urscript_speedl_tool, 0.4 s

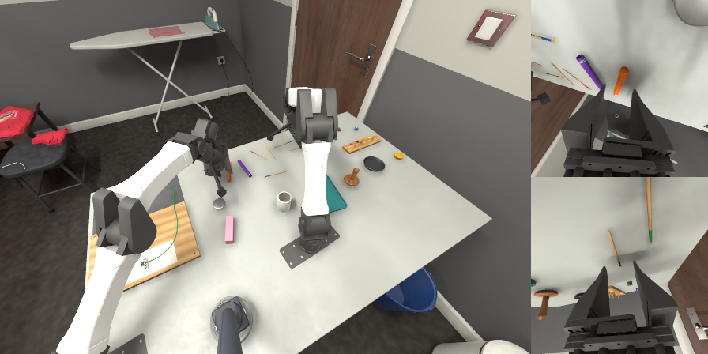R 149 607 716, 47 86 19, -32 -4 95, 44. L -153 595 522, 20 83 53, -95 28 -8, 44. Camera 642, 0 76 65, 100 0 0

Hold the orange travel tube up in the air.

speedl(in_tool([-0.003, -0.003, 0.007, 0.02, -0.02, 0.00]), a=5) # right
rq_move(149) # right
speedl(in_tool([-0.002, -0.002, 0.006, 0.01, -0.01, 0.00]), a=5) # left
rq_move(133) # left
